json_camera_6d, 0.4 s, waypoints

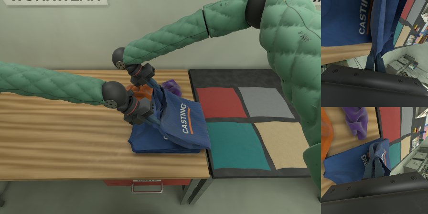R -18 -95 763, 65 49 58, 76 -43 -48, 5. L -16 64 622, 65 50 58, 76 -44 -48, 5. Base. Head 0 48. Camera 1503, 0 -66 -75
{"right": {"position": [-0.018, -0.095, 0.763], "rotation": [-0.014, -0.753, 0.658, 0.761, -0.435, -0.481], "gripper": 0.005}, "left": {"position": [-0.016, 0.064, 0.622], "rotation": [-0.014, -0.750, 0.661, 0.759, -0.438, -0.481], "gripper": 0.005}, "base": [0.000, 0.000, 0.000], "head": [-0.002, 0.839]}

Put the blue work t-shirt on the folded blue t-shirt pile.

{"right": {"position": [-0.088, -0.045, 0.820], "rotation": [-0.012, -0.749, 0.662, 0.543, -0.561, -0.625], "gripper": 0.000}, "left": {"position": [-0.087, 0.115, 0.679], "rotation": [-0.010, -0.749, 0.663, 0.544, -0.560, -0.625], "gripper": 0.000}, "base": [0.000, 0.000, 0.000], "head": [-0.002, 0.839]}
